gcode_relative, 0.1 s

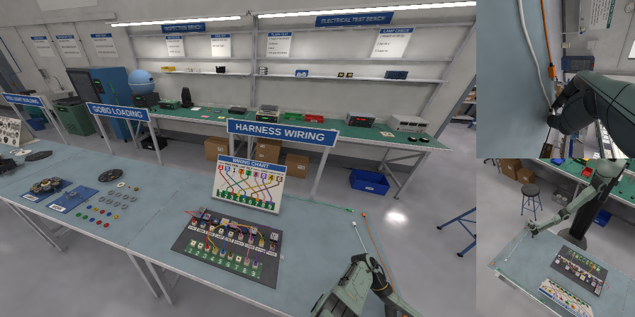R 470 -454 816, -75 -15 -65, 16 -99 5, 2, tips 19 41 148, 21 71 151, 8 54 76, -13 51 68. Base. Head 22 32. Camera 113 34 1675, 78 32 -53, 38 -93 0

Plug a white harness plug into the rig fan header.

G91 G1 X0.1 Y0.7 Z1.0 A-1.1 B-2.0 C0.0 S0.0
M100 (thumb) 0.0 1.3 -0.5
M100 (index) 0.1 -3.1 -1.3
